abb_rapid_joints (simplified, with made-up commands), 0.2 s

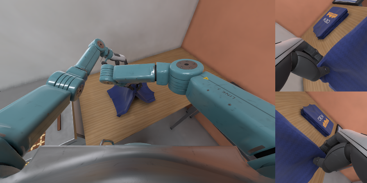R joints 79 -12 -98 70 56 -115 144, 444 20 1022, 4 -6 -100, 44 -90 7, 1, tips 18 41 122, 22 58 126, 3 56 125. L joints 64 6 -26 37 60 -71 -58, 630 110 1019, 3 -6 -100, -44 90 -7, 3, tips 18 -38 123, 21 -57 126, 4 -55 125. Torso joints 432. Base. Head 0 55. Camera 105 0 1478, 57 0 -82, 0 -100 0
T_ROB_R: MoveAbsJ [79.1,-12.0,-98.1,69.6,55.6,-114.9,144.1], v10, fine, tool0;
T_ROB_R: g_MoveTo 1.1;
T_ROB_R: Set_thumb [17.9,40.8,122.1];
T_ROB_R: Set_index [21.7,57.9,125.9];
T_ROB_R: Set_middle [3.4,55.7,124.7];
T_ROB_L: MoveAbsJ [64.1,6.1,-26.3,37.0,59.7,-70.7,-58.3], v10, fine, tool0;
T_ROB_L: g_MoveTo 2.6;
T_ROB_L: Set_thumb [18.2,-38.4,123.2];
T_ROB_L: Set_index [21.0,-57.1,125.9];
T_ROB_L: Set_middle [4.2,-55.0,125.1];
Set_torso [431.8];
Set_base [0.0,0.0,0.0];
Set_head [0.1,54.9];

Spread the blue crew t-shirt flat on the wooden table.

T_ROB_R: MoveAbsJ [82.7,-12.6,-101.6,70.0,59.8,-115.1,145.3], v80, fine, tool0;
T_ROB_R: g_MoveTo 0.1;
T_ROB_R: Set_thumb [19.5,69.1,107.2];
T_ROB_R: Set_index [19.0,31.3,112.7];
T_ROB_R: Set_middle [4.6,44.2,118.7];
T_ROB_L: MoveAbsJ [63.7,6.5,-25.0,39.1,61.1,-70.9,-58.0], v80, fine, tool0;
T_ROB_L: g_MoveTo 0.0;
T_ROB_L: Set_thumb [19.7,-71.4,106.0];
T_ROB_L: Set_index [19.0,-30.3,112.7];
T_ROB_L: Set_middle [4.9,-42.1,118.1];
